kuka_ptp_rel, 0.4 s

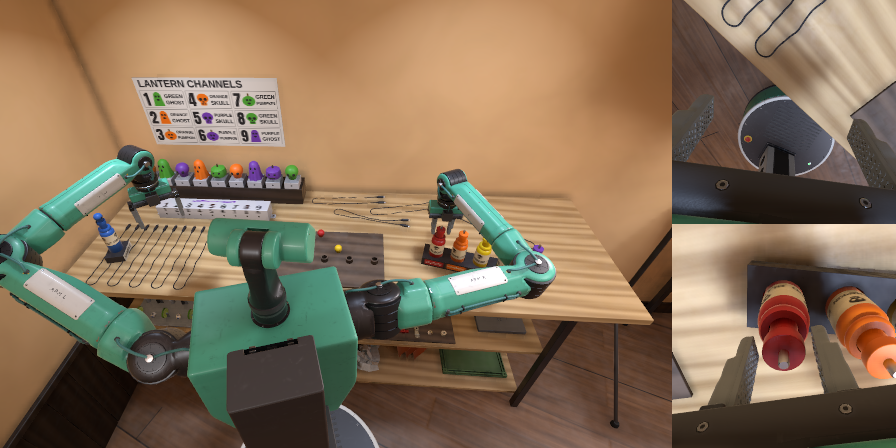R joints 73 92 -64 102 -87 99 -154, 439 -608 149, -1 0 -100, -28 -96 0, 44. L joints 127 52 -107 98 -66 99 -118, 558 308 303, 0 0 -100, 29 -96 0, 110. Torso joints 553. Base. Camera -415 -48 1010, 74 -15 -65, -22 -97 -2

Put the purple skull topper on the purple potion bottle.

R: PTP_REL {A1 2.82, A2 -2.07, A3 4.38, A4 -1.40, A5 0.56, A6 7.24, A7 0.78}
